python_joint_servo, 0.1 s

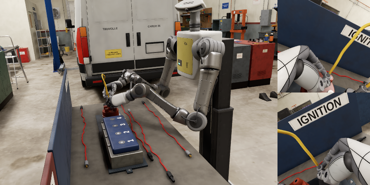R joints 8 15 -22 123 5 -62 87, 614 -115 141, 40 75 -53, 86 -50 -6, 3, tips 16 37 134, 17 64 135, 7 49 67, -11 47 60. L joints 15 16 -33 118 5 -58 91, 616 19 143, 28 -81 -52, -94 -34 4, 3, tips 16 -37 133, 17 -63 135, 7 -48 67, -11 -46 60. Torso joints 829. Base. Camera 772 1339 604, -24 -93 -29, -96 26 -5
right.servo_j([0.144, 0.258, -0.392, 2.153, 0.079, -1.089, 1.520])
right.gripper.move(0.003)
right.move_thumb(0.016, 0.037, 0.134)
right.move_index(0.017, 0.064, 0.135)
right.move_middle(0.007, 0.049, 0.067)
right.move_ring(-0.011, 0.047, 0.060)
left.servo_j([0.266, 0.275, -0.584, 2.066, 0.080, -1.020, 1.585])
left.gripper.move(0.003)
left.move_thumb(0.016, -0.037, 0.133)
left.move_index(0.017, -0.063, 0.135)
left.move_middle(0.007, -0.048, 0.067)
left.move_ring(-0.011, -0.046, 0.060)
torso.move(0.829)
base.move(0.000, 0.000, 0.000)

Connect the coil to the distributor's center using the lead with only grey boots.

right.servo_j([0.144, 0.258, -0.392, 2.156, 0.079, -1.091, 1.521])
right.gripper.move(0.000)
right.move_thumb(0.016, 0.036, 0.134)
right.move_index(0.017, 0.065, 0.135)
left.servo_j([0.266, 0.276, -0.583, 2.070, 0.080, -1.021, 1.586])
left.gripper.move(0.000)
left.move_thumb(0.016, -0.036, 0.133)
left.move_index(0.017, -0.064, 0.135)
base.move(0.000, 0.000, 0.001)
